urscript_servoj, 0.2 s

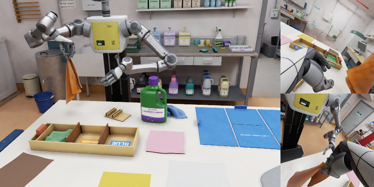R joints 71 47 -38 99 118 -97 -54, 578 -119 394, 2 0 -100, -57 82 -1, 0, tips 17 42 135, 18 57 136, 6 53 135, -11 51 131. L joints 19 51 -63 131 -25 -47 146, 508 65 214, 31 -85 -44, -94 -34 0, 32, tips 15 -27 134, 25 -74 135, 6 -75 135, -11 -75 131. Torso joints 892. Base. Camera 1935 547 746, -91 -14 -40, -14 99 -4
servoj([1.2370, 0.8277, -0.6714, 1.7246, 2.0646, -1.7008, -0.9367]) # right
rq_move(255) # right
set_thumb([0.017, 0.042, 0.135]) # right
set_index([0.018, 0.057, 0.136]) # right
set_middle([0.006, 0.053, 0.135]) # right
set_ring([-0.011, 0.051, 0.131]) # right
servoj([0.3389, 0.8966, -1.1056, 2.2827, -0.4367, -0.8242, 2.5398]) # left
rq_move(177) # left
set_thumb([0.015, -0.027, 0.134]) # left
set_index([0.025, -0.074, 0.135]) # left
set_middle([0.006, -0.075, 0.135]) # left
set_ring([-0.011, -0.075, 0.131]) # left
set_torso([0.892])
set_base([0.000, 0.000, 0.0000])

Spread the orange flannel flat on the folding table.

servoj([1.2884, 0.7946, -0.7160, 1.6774, 2.1008, -1.8036, -1.1446]) # right
set_thumb([0.020, 0.068, 0.125]) # right
set_index([0.021, 0.040, 0.130]) # right
set_middle([0.006, 0.048, 0.132]) # right
servoj([0.3995, 0.9126, -1.1306, 2.2618, -0.3699, -0.7502, 2.5096]) # left
rq_move(178) # left
set_thumb([0.014, -0.027, 0.134]) # left
set_index([0.025, -0.075, 0.135]) # left
set_base([0.000, 0.000, 0.0002])
